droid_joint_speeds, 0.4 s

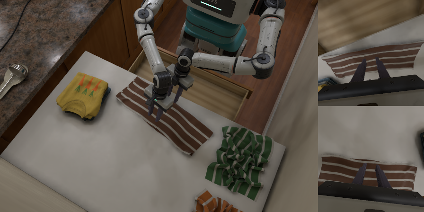R joints 86 0 -92 48 -104 79 63, 628 -21 885, 22 -5 -97, -21 -98 0, 36. L joints 91 16 -101 96 -106 73 -109, 499 7 885, 28 -6 -96, 21 98 0, 36. Torso joints 361. Base. Camera 1093 274 2121, -38 -22 -90, -49 87 0

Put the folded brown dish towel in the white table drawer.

[-0.11, -0.03, -0.05, -0.06, -0.05, -0.11, 0.00, 0.72, -0.12, -0.02, -0.08, -0.05, -0.12, -0.10, 0.03, 0.72, 0.000, 0.001, 0.000, 0.000]
